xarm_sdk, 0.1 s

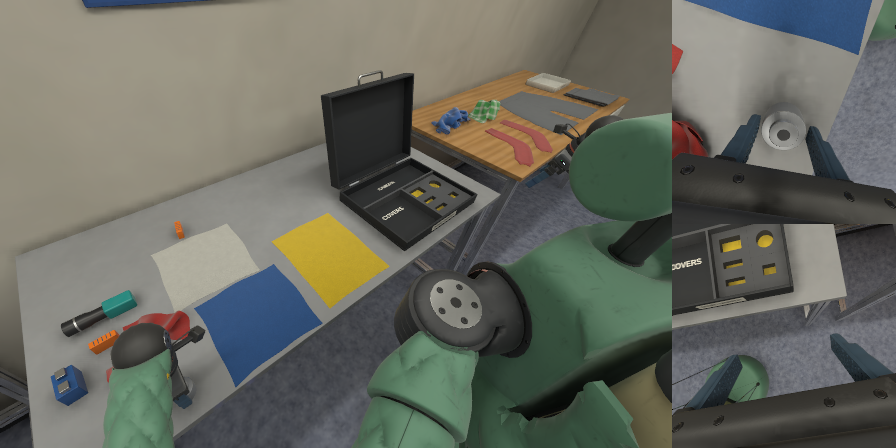R 520 -362 234, 36 21 -91, 50 -86 0, 110. L 162 743 30, 0 0 -100, -89 -45 0, 57. Base. Camera -131 481 772, 70 -18 -69, -22 -98 4
right.set_servo_cartesian([519.8, -361.5, 234.5, -179.9, -25.0, 30.2])
right.set_gripper_position(850)
left.set_servo_cartesian([162.0, 743.5, 30.4, -180.0, -0.1, -63.1])
left.set_gripper_position(444)
base.move(0.0, 0.0, 0.0)

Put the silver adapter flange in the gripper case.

right.set_servo_cartesian([519.7, -361.7, 234.3, -179.9, -25.0, 30.2])
left.set_servo_cartesian([162.0, 743.4, 30.4, -180.0, -0.1, -63.1])
left.set_gripper_position(397)
